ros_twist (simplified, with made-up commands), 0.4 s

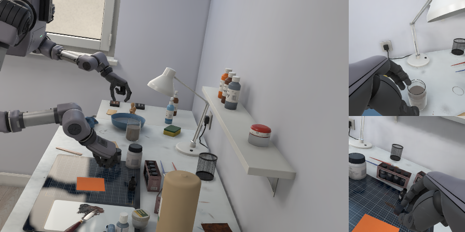R 397 -250 113, 4 34 -94, 99 9 8, 9, tips 15 35 124, 22 62 125, 5 56 124, -12 43 56, -28 40 51. L 420 362 194, 14 -44 -89, -98 -21 -5, 42, tips 15 -19 125, 23 -76 125, 5 -76 125, -11 -40 66, -27 -37 60. Base. Camera 436 -1723 767, 12 95 -29, 99 -8 15

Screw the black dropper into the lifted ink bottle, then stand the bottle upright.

right_twist: {linear: {x: 0.000, y: 0.000, z: 0.000}, angular: {x: 0.00, y: 0.00, z: 0.00}}
right_gripper: {position: 0.000}
right_thumb: {thumb_x: 0.000, thumb_y: 0.000, thumb_z: 0.000}
right_index: {index_x: 0.000, index_y: 0.000, index_z: 0.000}
right_middle: {middle_x: 0.000, middle_y: 0.000, middle_z: 0.000}
right_ring: {ring_x: 0.000, ring_y: 0.000, ring_z: 0.000}
right_little: {little_x: 0.000, little_y: 0.000, little_z: 0.000}
left_twist: {linear: {x: 0.000, y: 0.000, z: 0.000}, angular: {x: 0.00, y: 0.00, z: 0.00}}
left_gripper: {position: 0.042}
left_thumb: {thumb_x: 0.000, thumb_y: 0.000, thumb_z: 0.000}
left_index: {index_x: 0.000, index_y: 0.000, index_z: 0.000}
left_middle: {middle_x: 0.000, middle_y: 0.000, middle_z: 0.000}
left_ring: {ring_x: 0.000, ring_y: 0.000, ring_z: 0.000}
left_little: {little_x: 0.000, little_y: 0.000, little_z: 0.000}
cmd_vel: {linear: {x: -0.110, y: -0.247}, angular: {z: 0.000}}
